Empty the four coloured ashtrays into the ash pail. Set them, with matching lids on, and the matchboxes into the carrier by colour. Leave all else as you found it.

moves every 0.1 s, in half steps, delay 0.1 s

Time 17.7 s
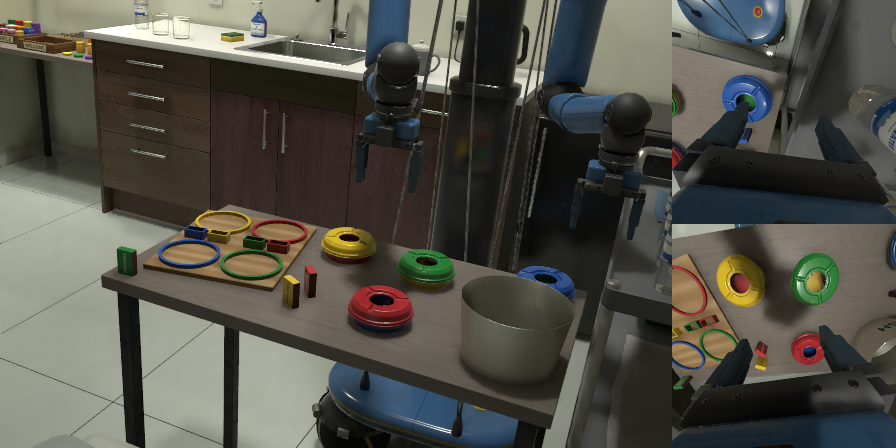C523 R533616567500600500594500465094e533581643 L639630562500600500594500465094e632583641

hold
R489500499
R472500495
R446498489
R417498484
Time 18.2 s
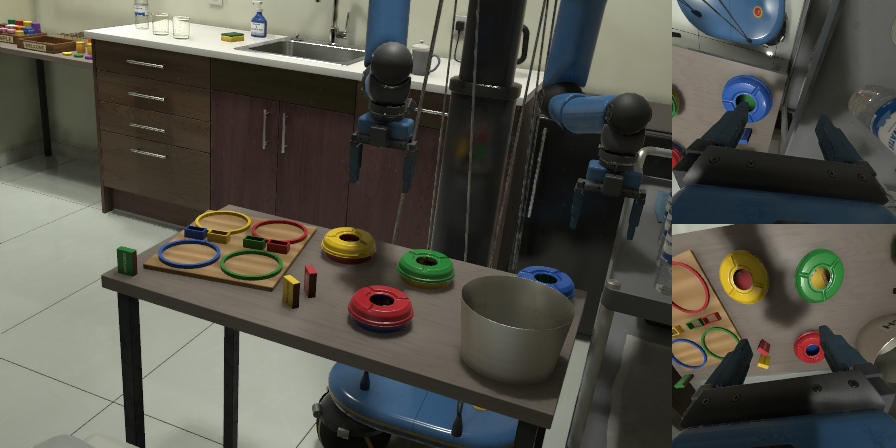C523 R526616566500600500594500465094e531580642 L639630562500600500594500465094e632583641

R402502482
R400506482
R405518483
R412536486
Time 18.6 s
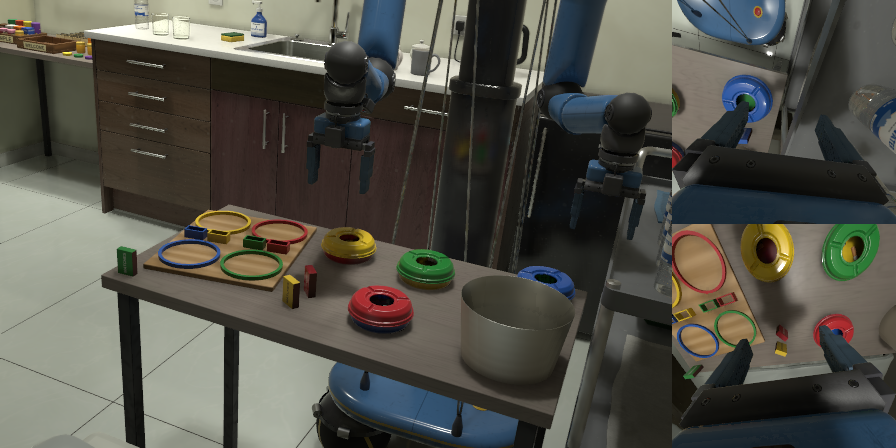C523 R504618561501600500594500465094e524578636 L639630562500600500594500465094e632583641

R431558487
R452578490
R472576497
R489558499
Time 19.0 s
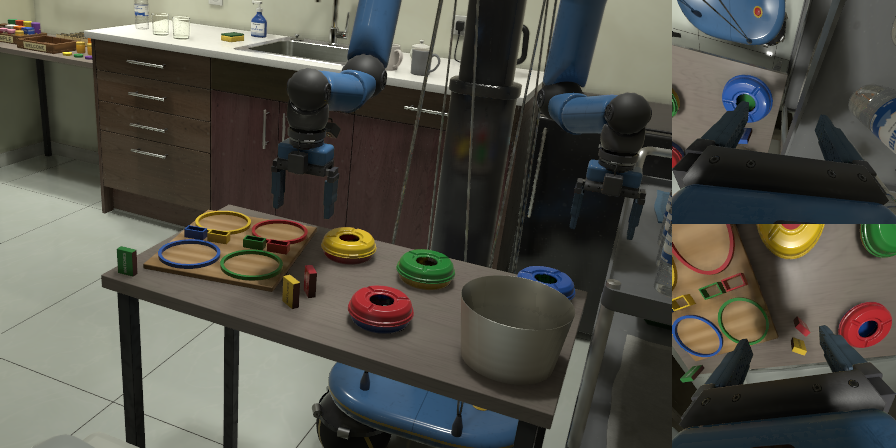C523 R492633559500600501594500465094e520577634 L639630562500600500594500465094e632583641

R498534499
hold
hold
hold
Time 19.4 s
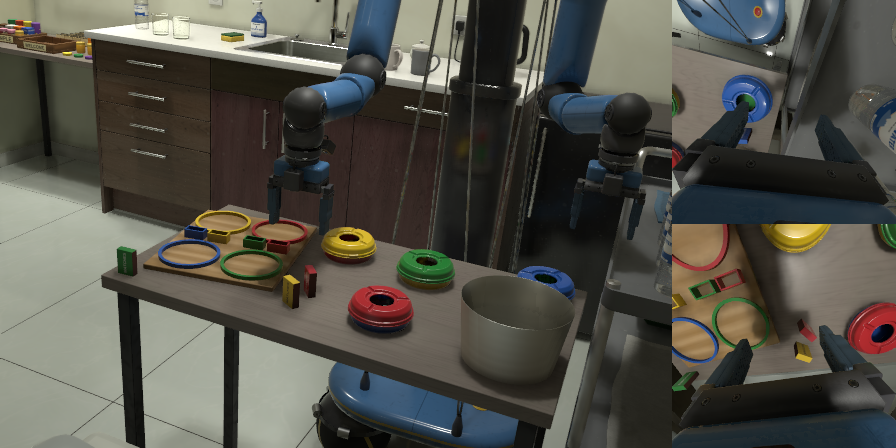C523 R492637559500600500594500465094e520577634 L639630562500600500594500465094e632583641

hold
B500497498
B501489493
B503478485
R495502503 B504467478
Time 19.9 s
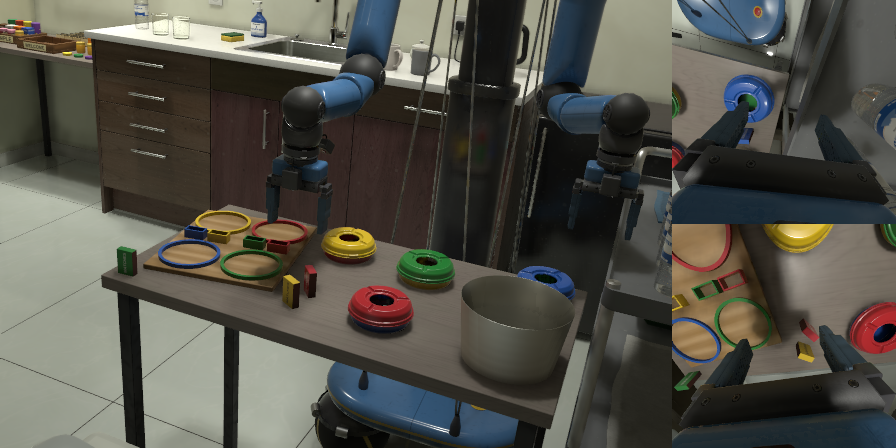C523 R489637561499600500593501463094e515577637 L635631562499600500593501463094e627583641

B504458472
B505450468
B505444464
B505442461
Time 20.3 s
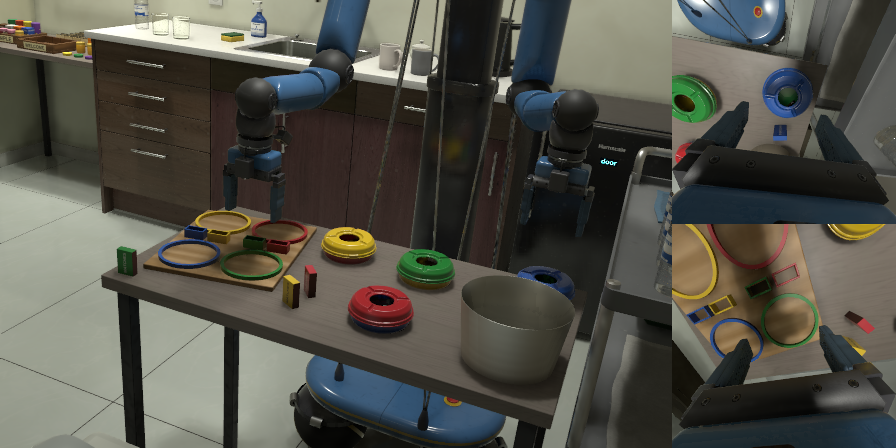C523 R459637577500600500589500455094e492577651 L605630564500600500589500455094e604583644

B505440460
B505441460
B505443462
B504448465
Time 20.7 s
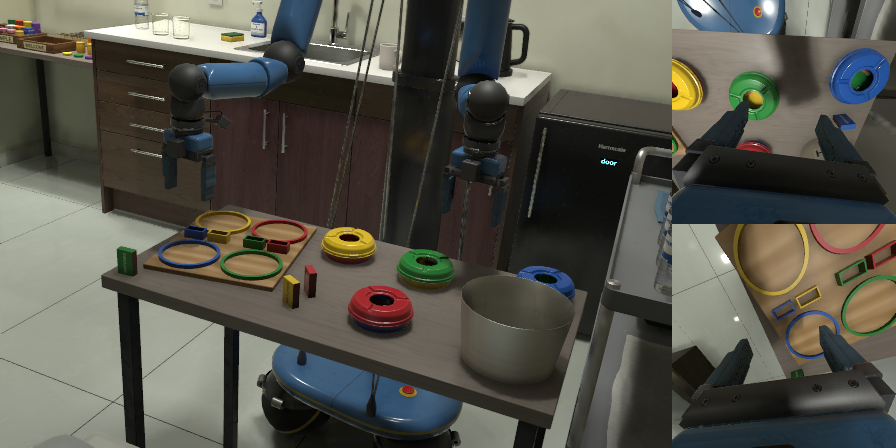C523 R423637602500600500583500444094e465577671 L566630571500600500583500444094e575583650

B504454469
B504462474
B503470480
B502481487
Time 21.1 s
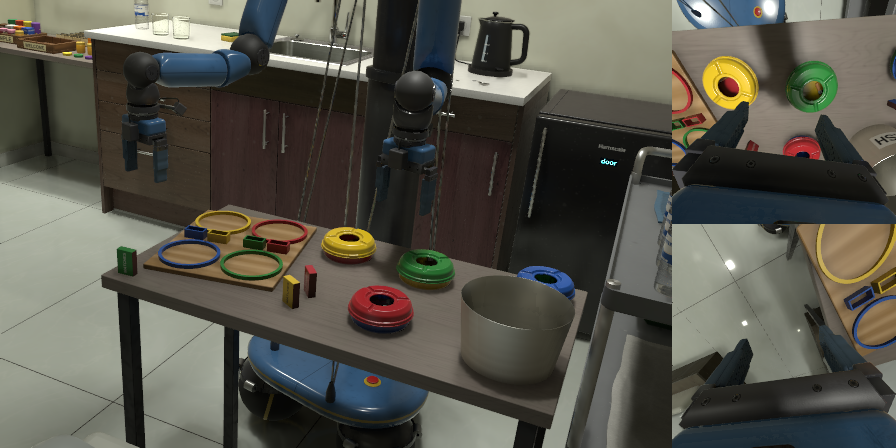C523 R398637623500600500578500437094e448577686 L538630580500600500578499437094e557583656

B501492494
hold
hold
hold
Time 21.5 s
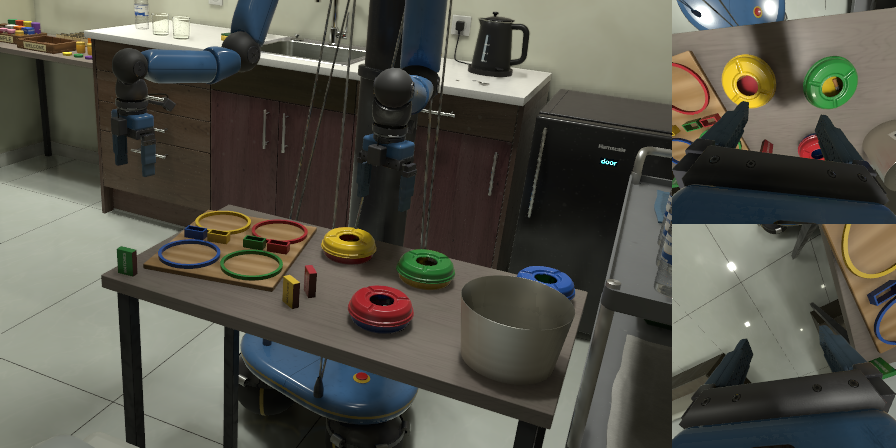C523 R395637627500600500577500436094e447577688 L534630581500600500577500436094e555583657

hold
hold
B500500500
R500508500e500508500 L500506500e500508500
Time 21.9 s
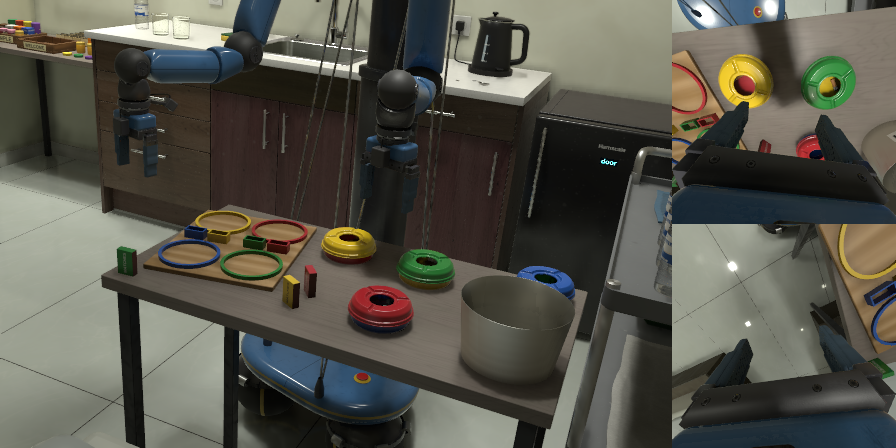C523 R395637627500600500577500436094e447577688 L534630581500600500577500436094e555583657

R504522499e500522500 L502524500e500522500
R504536499e500536500 L504540499e500536500
R500546500e500542500 L502548500e500542500
R498550500e500542500 L498548500e500542500
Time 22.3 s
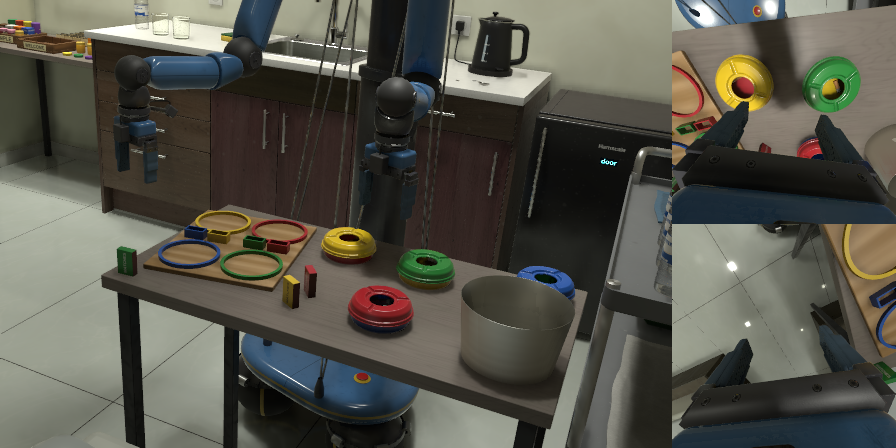C523 R396644627500600500577500436094e447584688 L535637581500600500577500436094e555590657

R498544500e500540500 L496542501e500540500
R500534500e500540500 L498532500e500540500
R500518500e500534500 L502520500e500534498
hold
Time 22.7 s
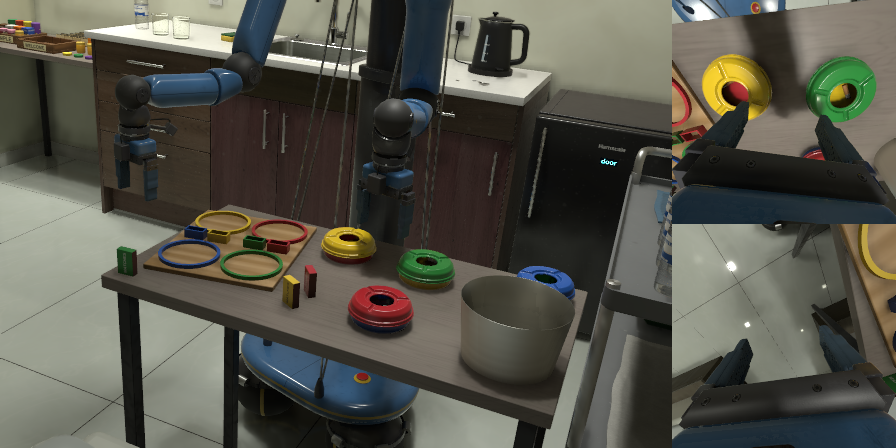C523 R395653627500600500577500436094e447593688 L534646581500600500577500436094e555599657

hold
hold
hold
hold
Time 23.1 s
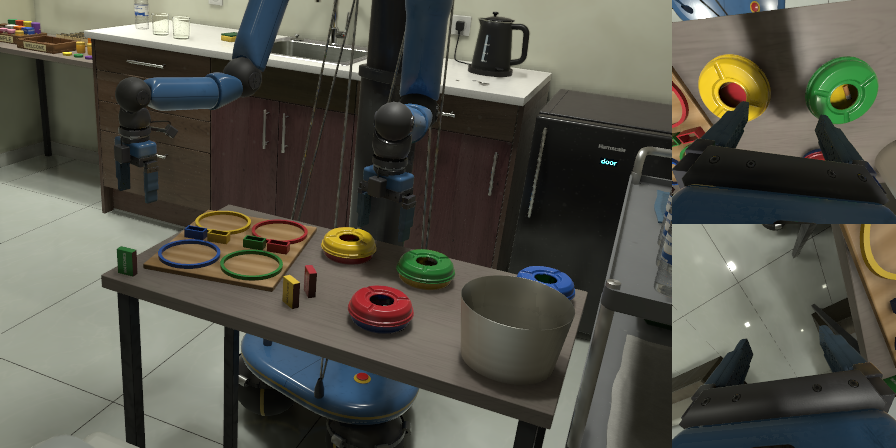C523 R395653627500600500577500436094e447593688 L535646581500600500577500436094e555599657

L515500496500502500460
L537500491500502500460
L562500484500504500460
L584500480500506500500
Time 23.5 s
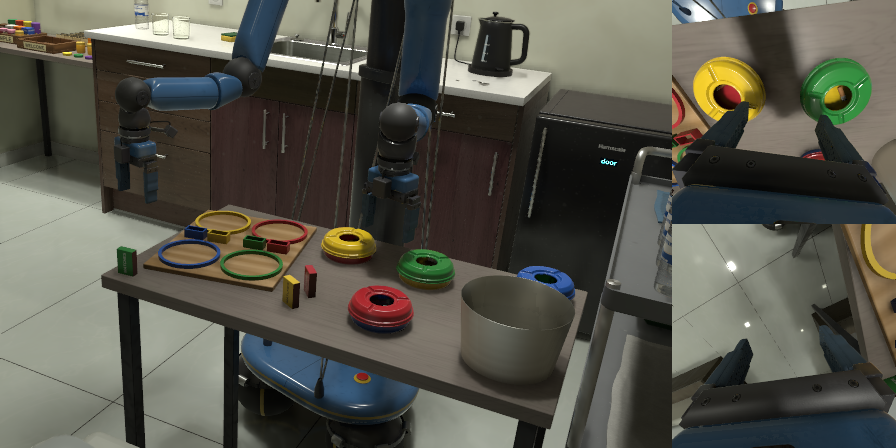C523 R395653627500600500577500436094e447593688 L540646579500600500576500435094e553599657

L593500478500506498500
L595500476500506498460
L597498475500506498460
L597498475500506498460
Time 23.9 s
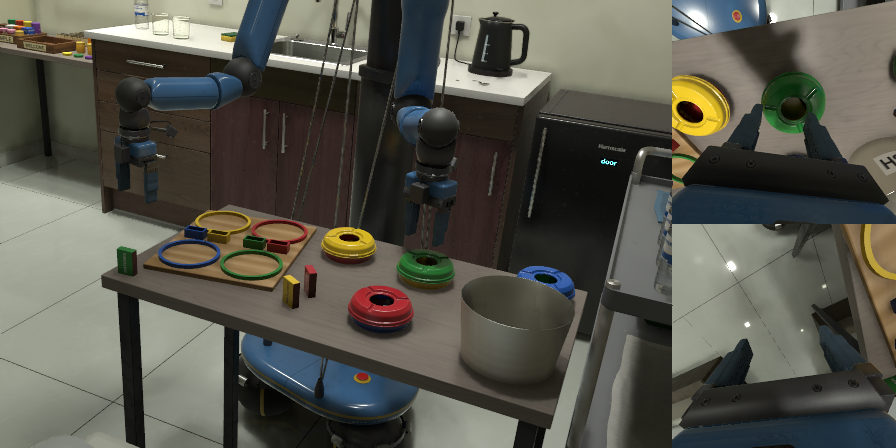C523 R395653627500600500577500436094e447593688 L561646574499600500573500431044e551599651

L597500477500506498471
L595500477500506498500
L595500476501506498500
L597500475501506498500
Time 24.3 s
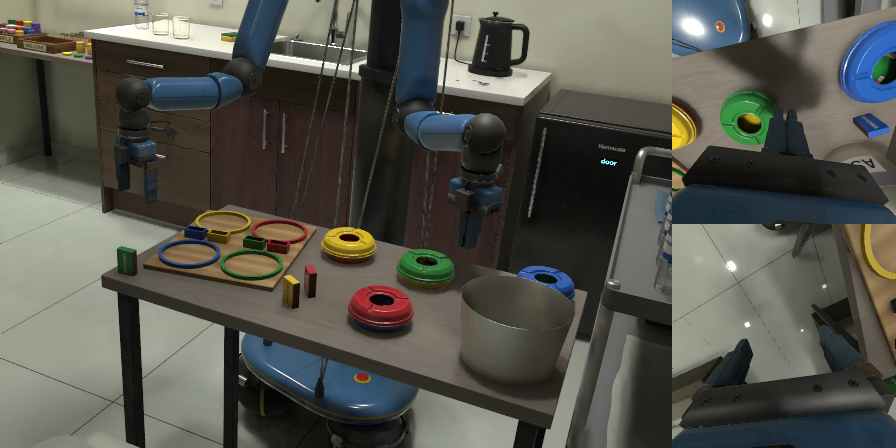C523 R395653627500600500577500436094e447593688 L582646569499600500569500428006e554600641

L597502475500506498500
L595504476500506498500
L595508476500506500500
L589510477500506500500
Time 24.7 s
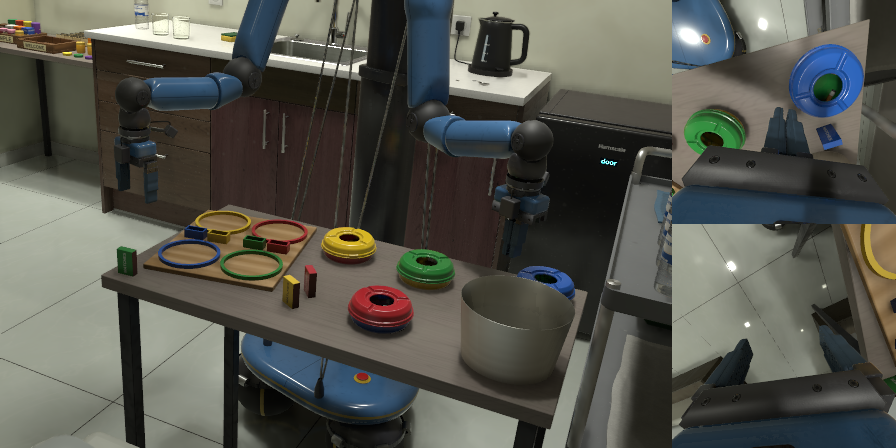C523 R395653627500600500577500436094e447593688 L603647563500600500566500425006e563597629

L564514485500504498500
L539518490500504498500
L517510496500502498500
L504502499
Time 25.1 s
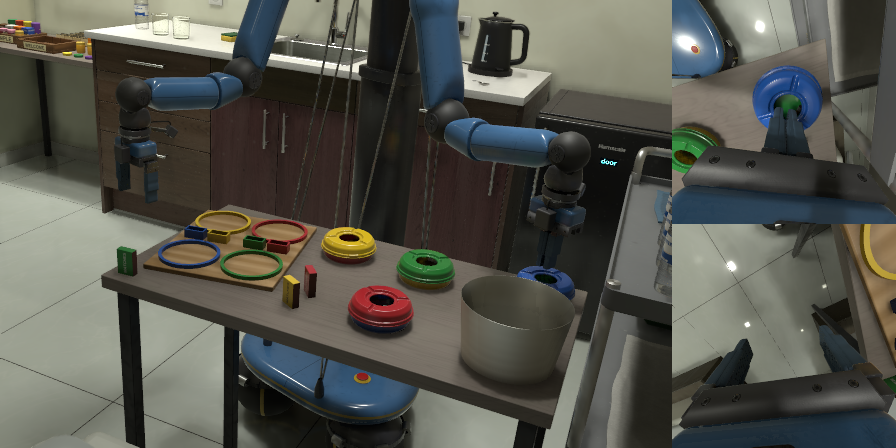C523 R396653627500600500577500436094e447593688 L616650560500600500563500423006e568596624

hold
hold
L500524500
L500546500
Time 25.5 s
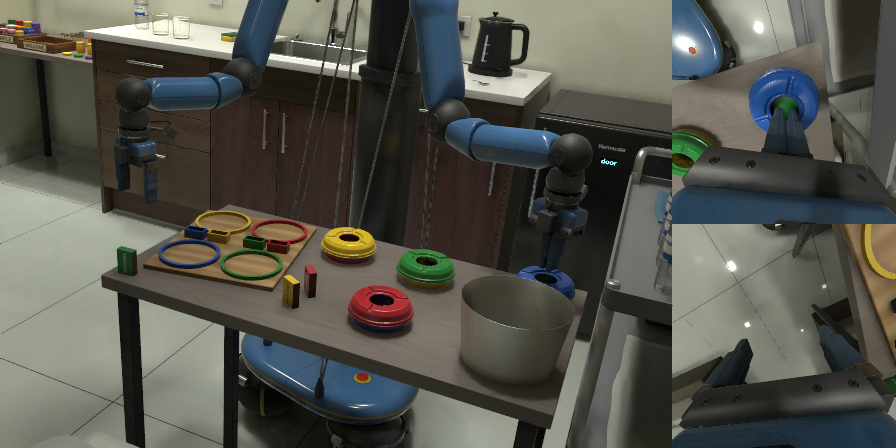C523 R395653627500600500577500436094e447593688 L616651560500600500563500423006e568596624

L498542500
L500528500500500500516
L500516500
L500506500
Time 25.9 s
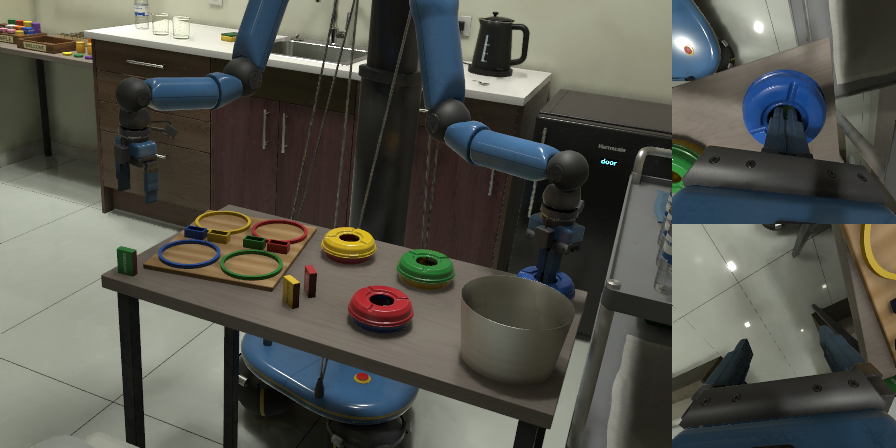C523 R395653627500600500577500436094e447593688 L616660560500600500563500423006e568596624

hold
hold
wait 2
L500496500
L500490500
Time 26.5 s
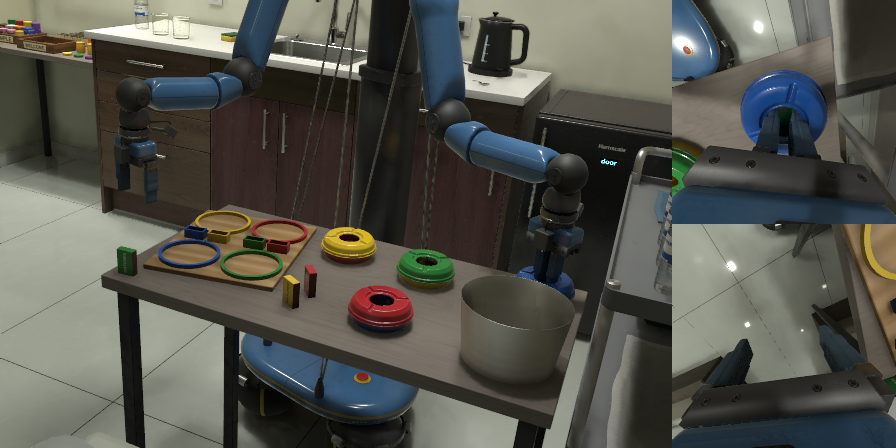C523 R395653627500600500577500436094e447593688 L616660560500600500563500423018e568596624

L500480500
L498468500
L494450501500502500500
L484436500500504500500
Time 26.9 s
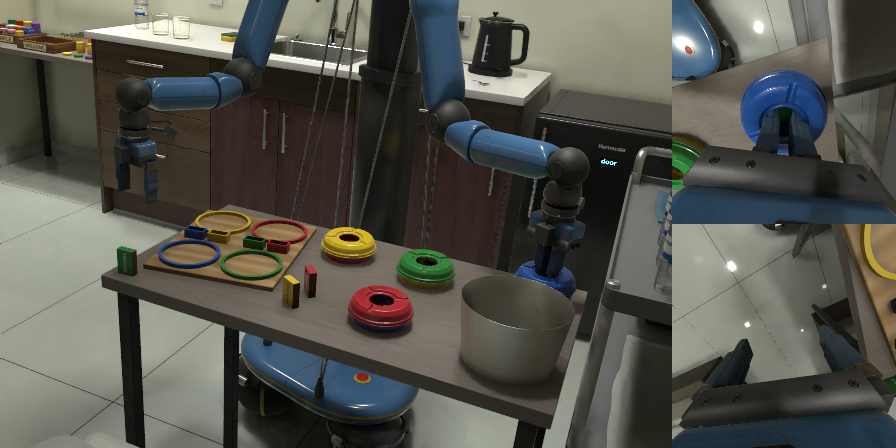C523 R395653627500600500577500436094e447593688 L616654560500600500563500423018e567596624

L457438501500506500500
L428448500500506500500
L409470501500506500500
L401490501500508502500
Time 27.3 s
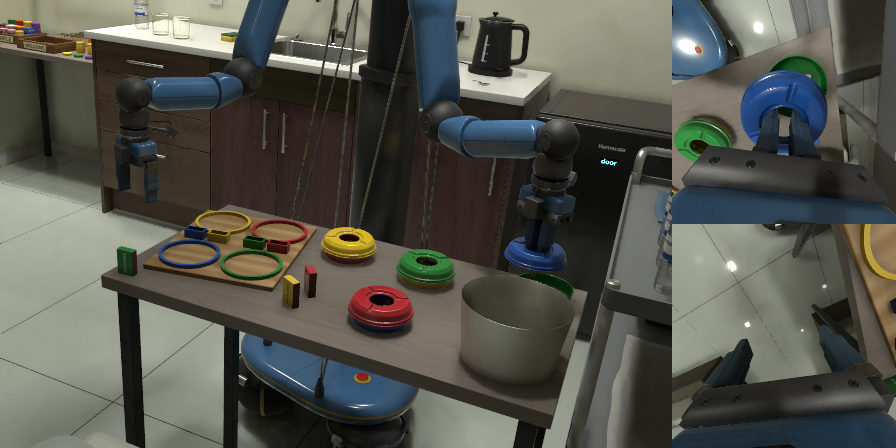C523 R396653627500600500577500436094e447593688 L604642560501600500560499420018e561598628

L399498499500508502500
L401500499500506502500
L399500501500506500500
L399500501500506500500
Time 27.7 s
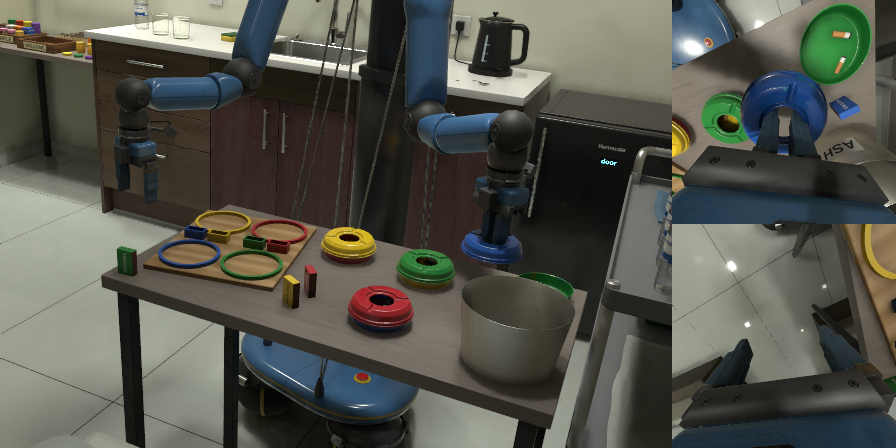C523 R395653627500600500577500436094e447593688 L581641560500600500555500417018e555599635

L399500499500506502500
L399500499500506502500
L399500499499506502500
L399500499499508502500
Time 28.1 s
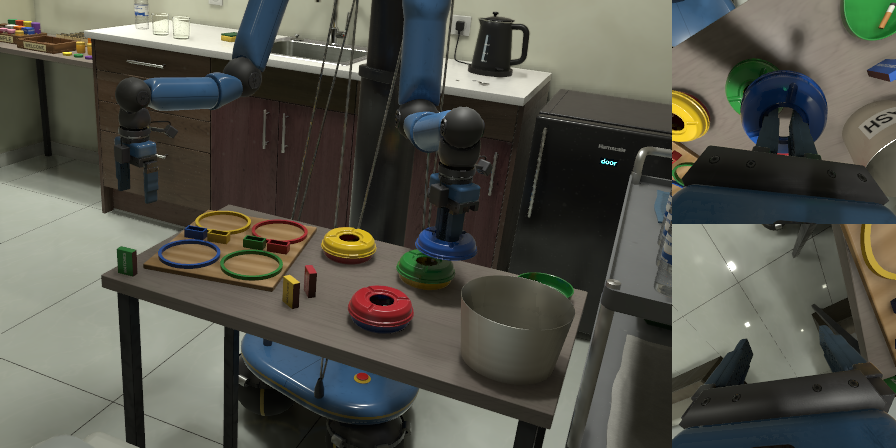C523 R395653627500600500577500436094e447593688 L559642560501600500551500414018e552599638

L399500499500508500500
L399504499500506500500
L403520500500506502500
L415538499500506502500
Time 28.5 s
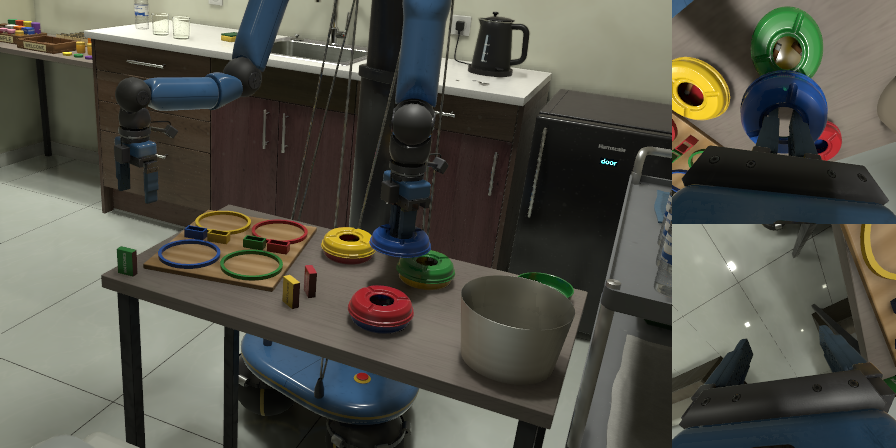C523 R395653627500600500577500436094e447593688 L537642560501600500547499412018e550599637

L437564498500506502500
L462580497499506502500
L482570501499506502500
L494548501
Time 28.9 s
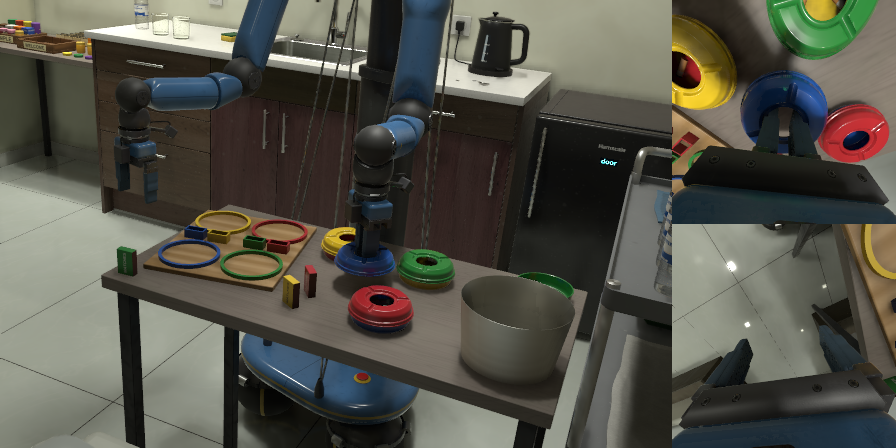C523 R395653627500600500577500436094e447593688 L525657560500600500542500409018e549599636

L498524500
L500506500500500500500
hold
hold
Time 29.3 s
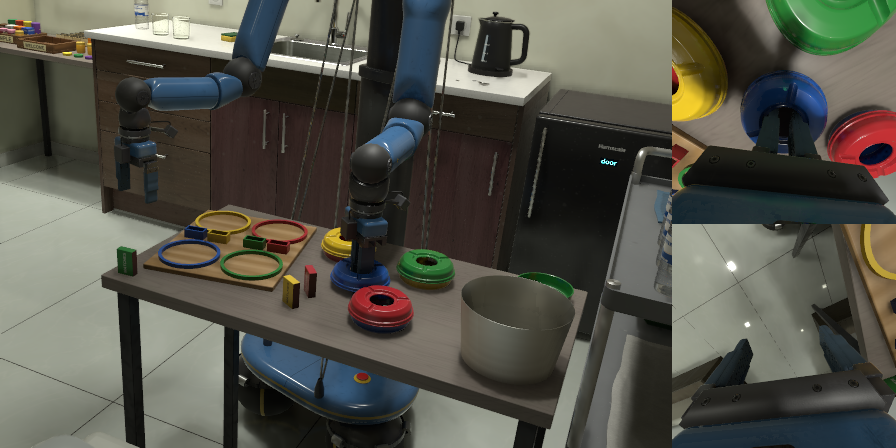C523 R395653627500600500577500436094e447593688 L524662560500600500541500409018e549599636

L500506498
L501514498
L502514500
L500510500500502500495
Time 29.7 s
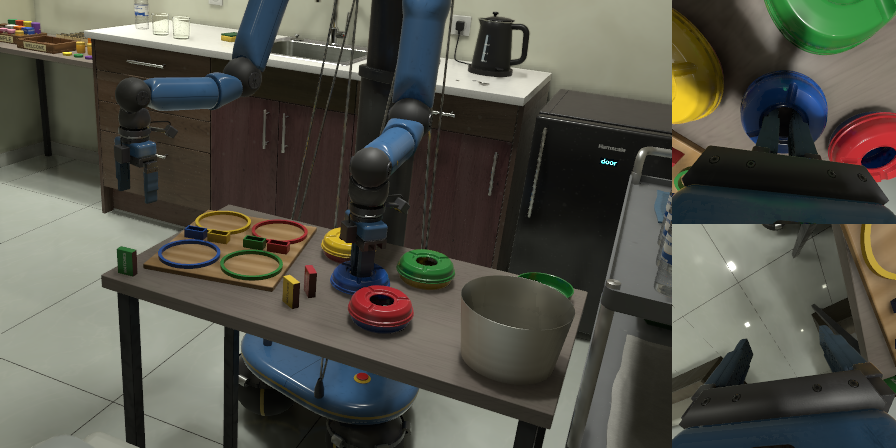C523 R395653627500600500577500436094e447593688 L524664560500600500542500409018e549599636

L500506500
L500504500
hold
hold
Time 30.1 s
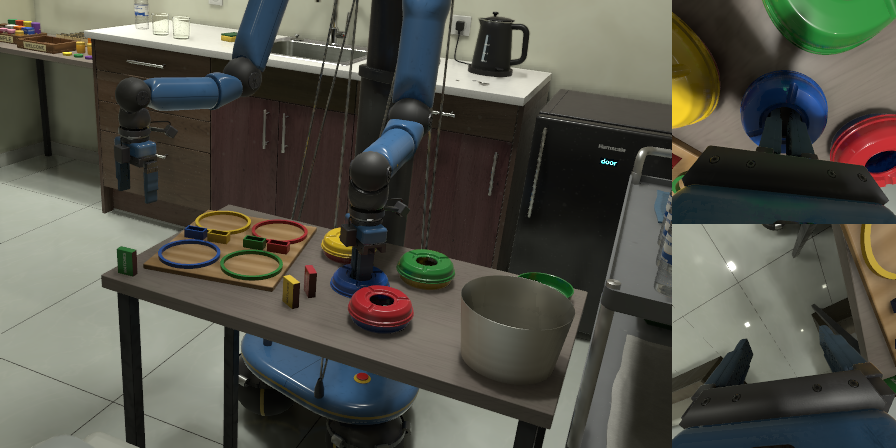C523 R395653627500600500577500436094e447593688 L524665560500600500541500409013e549599636

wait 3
L500490500
L500480500
L500472502
L504464501500500500540
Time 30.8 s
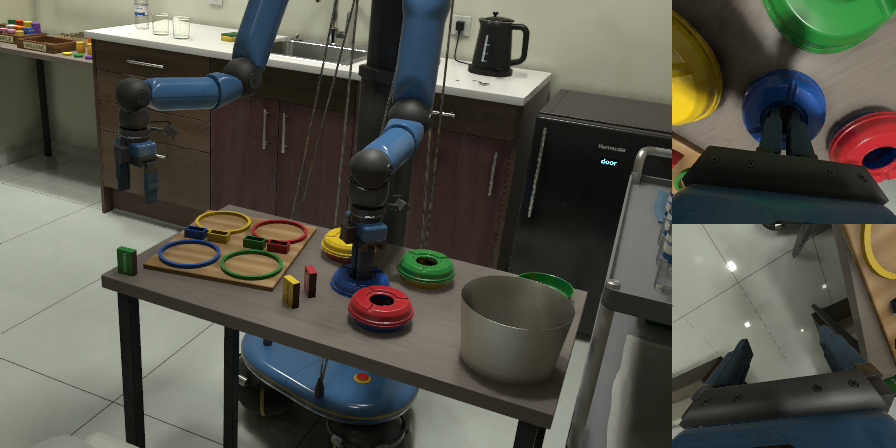C523 R395653627500600500577500436094e447593688 L524662560500600500541500409013e549599636

L523454500500500500540
L548450500500500500540
L575460501500498500540
L595472500500498500540
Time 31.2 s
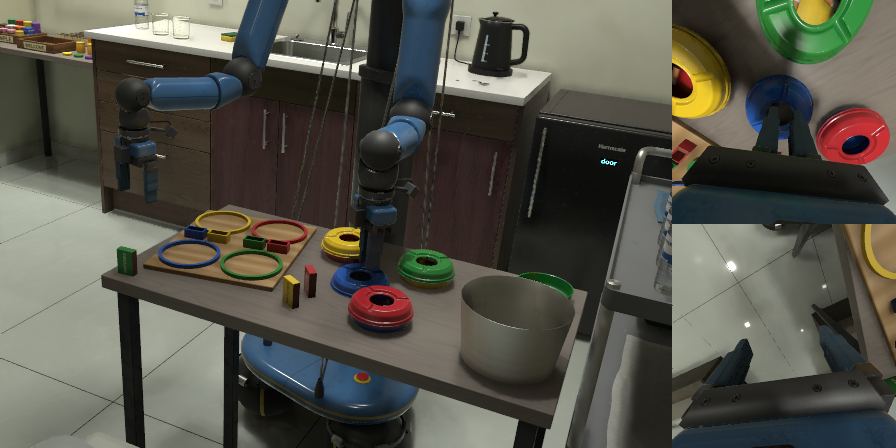C523 R395653627500600500577500436094e447593688 L532652560500600500541500409033e550599638

L603484500500500500531
L603492500
L605496500
L605498500
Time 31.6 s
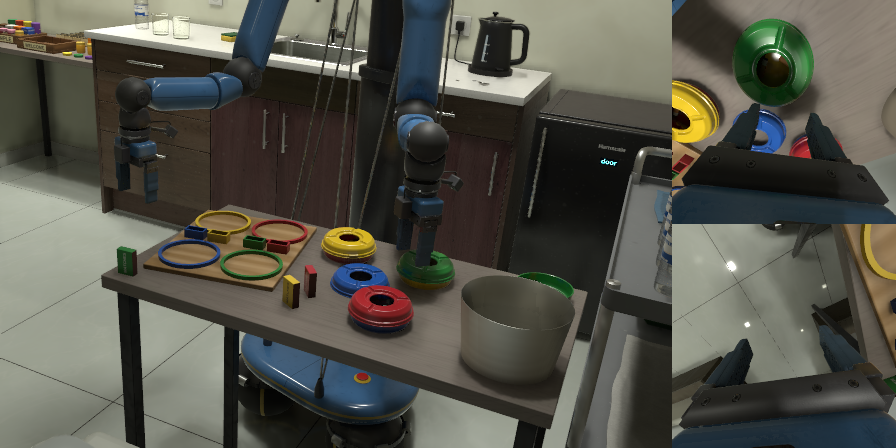C523 R395653627500600500577500436094e447593688 L554649560499600500541500409071e552599639

L605498500
L607500499
L607502499
L605502498
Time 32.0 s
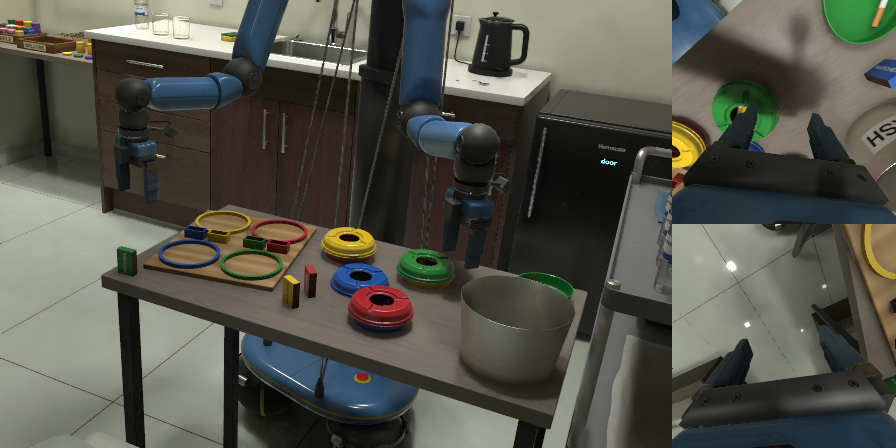C523 R395653627500600500577500436094e447593688 L578649560499600500541500409071e555599635

L605502498
L607502499
L607506499
L599508499
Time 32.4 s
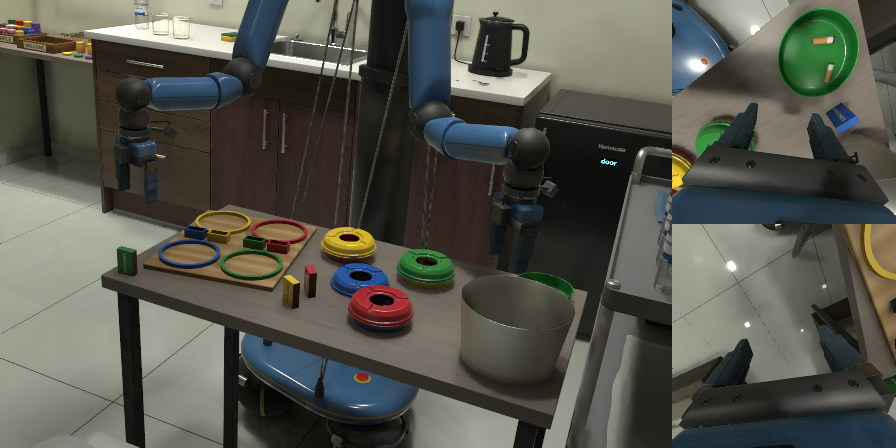C523 R395653627500600500577500436094e447593688 L601649560499600500541500409071e563597628

L576512499
L549514498
L522510498
L506502500
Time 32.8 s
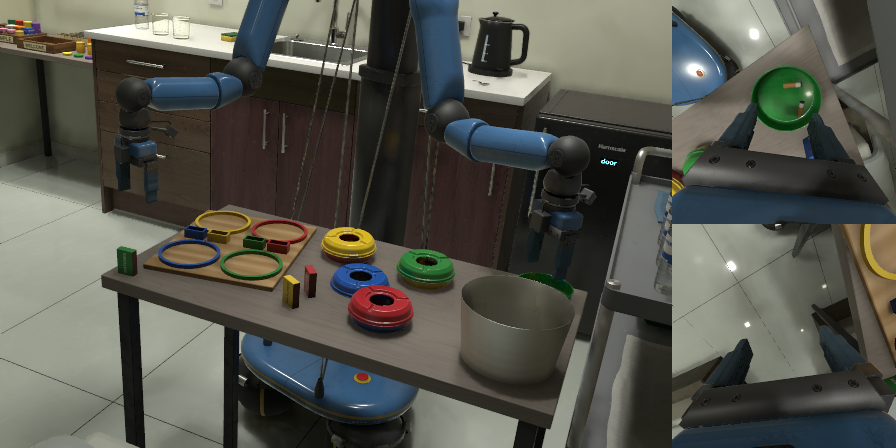C523 R396653627500600500577500436094e447593688 L616652560499600500541500409071e568596624

hold
hold
L498524500
L498546500
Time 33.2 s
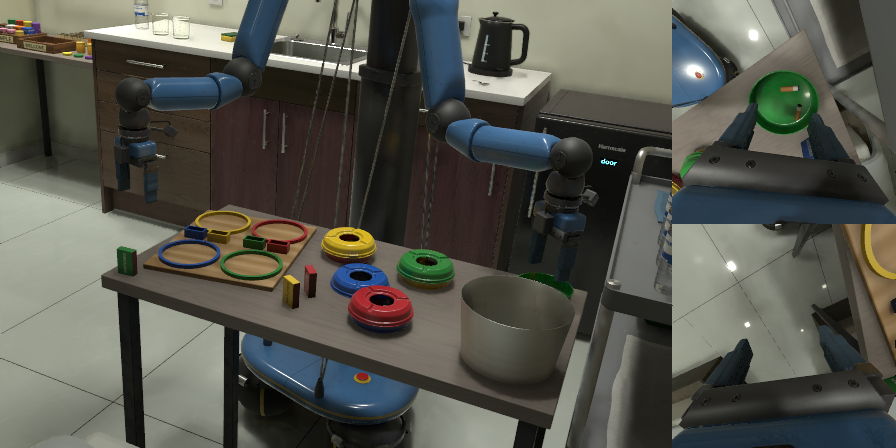C523 R395653627500600500577500436094e447593688 L616653560500600500541500409071e568596624

L500544500
L500530500500500498519
R500500500 L500516500
hold
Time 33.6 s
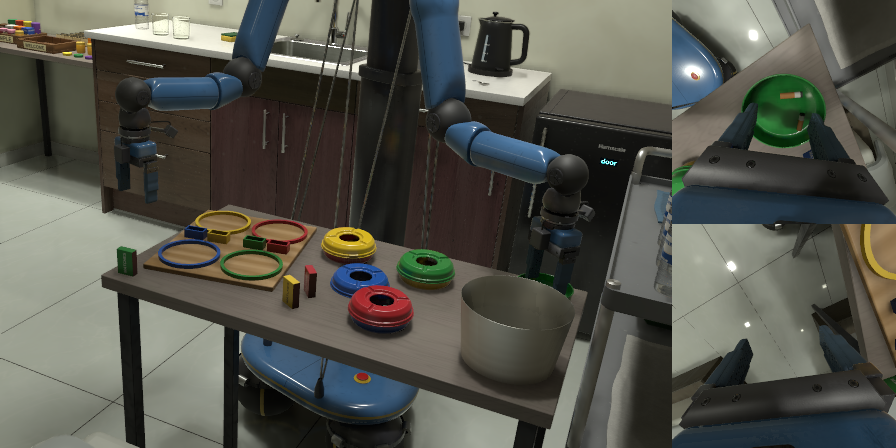C523 R395653627500600500577500436094e447593688 L616662560500600500541500409071e568596624

hold
hold
hold
L500500500
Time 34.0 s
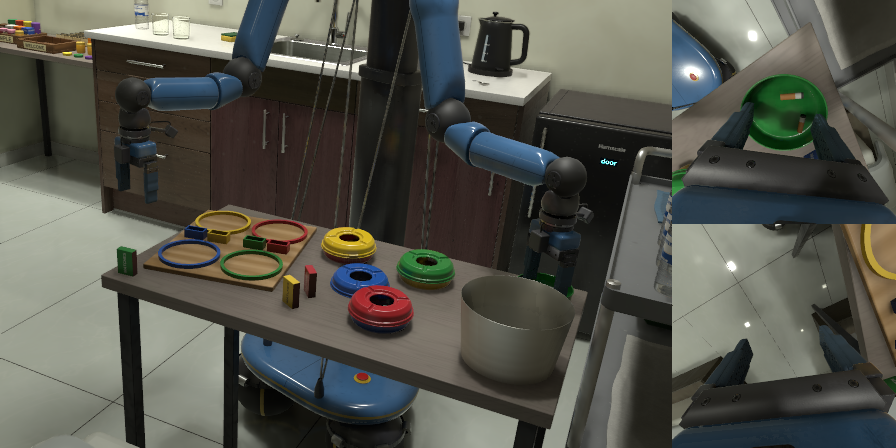C523 R395653627500600500577500436094e447593688 L616662560500600500541500409083e568596624

hold
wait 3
L500486502
L500470500502500500500
L499446496504504493500
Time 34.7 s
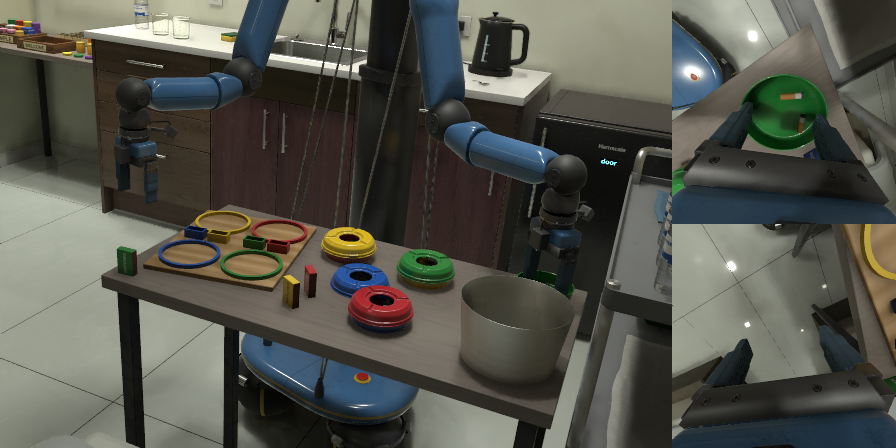C523 R395653627500600500577500436094e447593688 L616659560501600500541500409084e568596624

L496424491507508486500
L490412478508510482500
L489408464509512477500
L486414446509514473500
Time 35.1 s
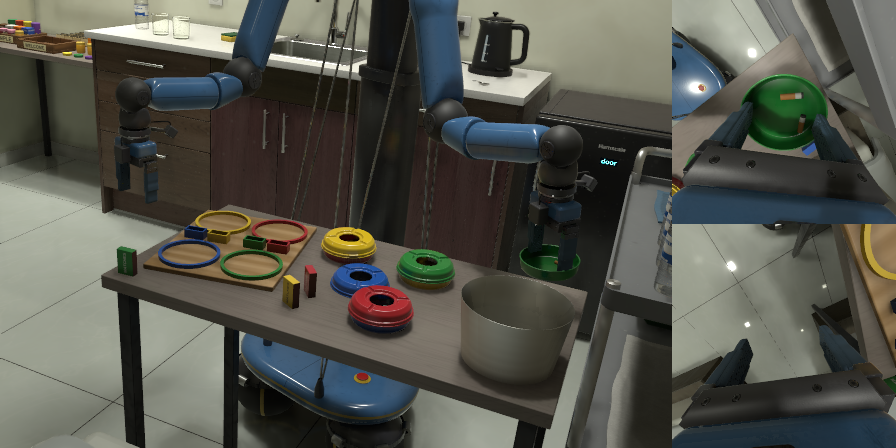C523 R395653627500600500577500436094e447593688 L614640555515599505534500406084e566595620

L484424432509514473500
L484438422509514471500
L482452416509516469500
L480464416509516469500
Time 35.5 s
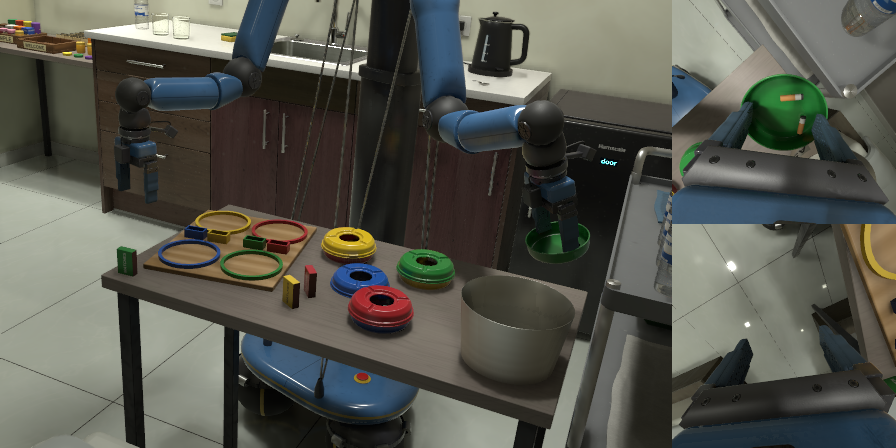C523 R396653627500600500577500436094e447593688 L611626538538592509523500403084e564590607

L483472420506516467500
L485480425504516466500
L486486431504516468500
L485488436502518468500
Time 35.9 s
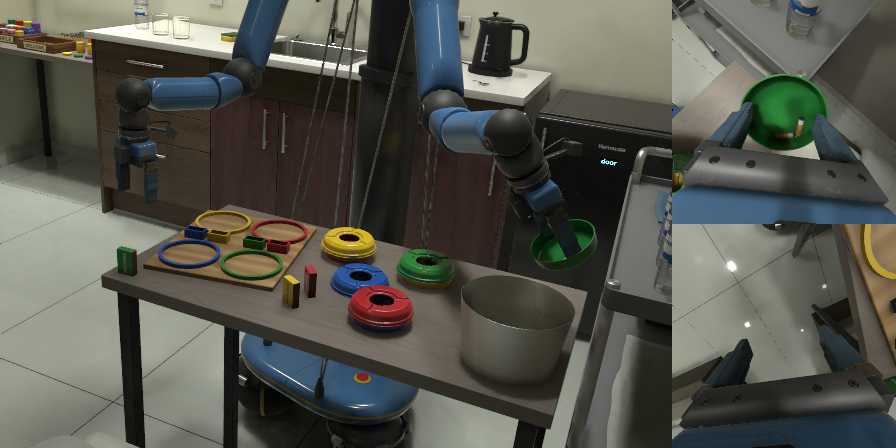C523 R395653627500600500577500436094e447593688 L607621521561579507511501401084e559584595

L485490442502518467500
L487494448500516467500
L488494452500516467500
L486494460498516468500
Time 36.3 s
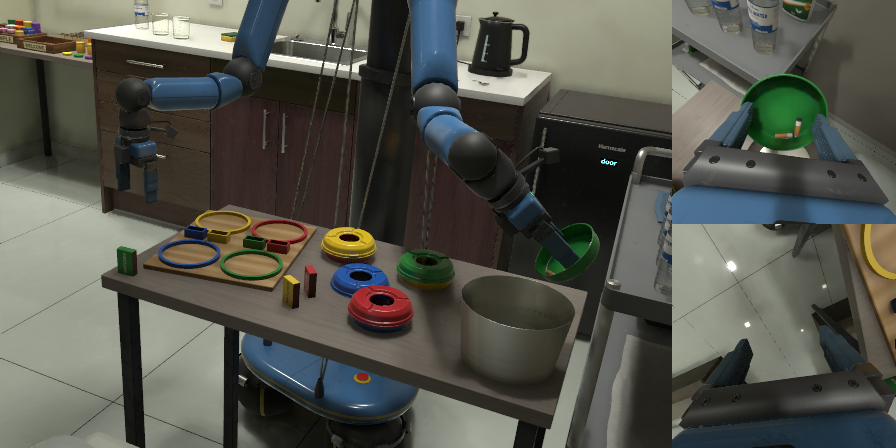C523 R395653627500600500577500436094e447593688 L604620509580560499498501400084e554580589

L485494465496516468500
L485498473497516466500
L484498479495518466500
L484496486494518469500
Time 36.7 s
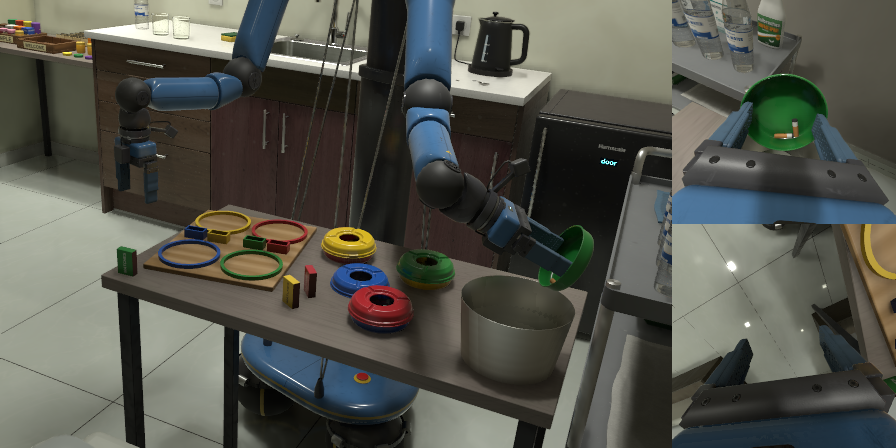C523 R395653627500600500577500436094e447593688 L601619502592538486485500401084e550580588

L483496492494516469500
L485492498493516467500
L484488502492516467500
L485480504490516468500
